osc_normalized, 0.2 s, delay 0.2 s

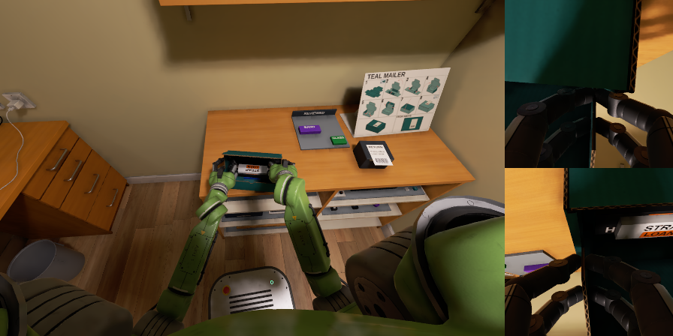R 498 -176 877, 76 -14 -64, 22 97 4, 1, tips 19 -14 146, 18 4 145, -18 5 145, -18 -11 145. L 553 22 862, 92 -23 -31, 22 97 -6, 0, tips 18 11 144, 18 -1 143, -18 -2 145, -18 11 145. Base. Camera 100 -11 1473, 56 -8 -82, -15 -99 0

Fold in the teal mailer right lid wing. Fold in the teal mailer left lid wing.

[0.000, 0.000, 0.000, 0.000, 0.000, 0.000, 0.66, 0.000, -0.021, 0.000, 0.000, 0.085, 0.006, 0.000, 0.086, 0.007, 0.000, -0.040, 0.006, 0.000, 0.000, 0.000, 0.000, 0.000, 0.000, 1.00, 0.000, 0.000, 0.000, 0.000, 0.000, 0.000, 0.000, 0.000, 0.000, 0.000, 0.000, 0.000, 0.000, 0.000, 0.000]
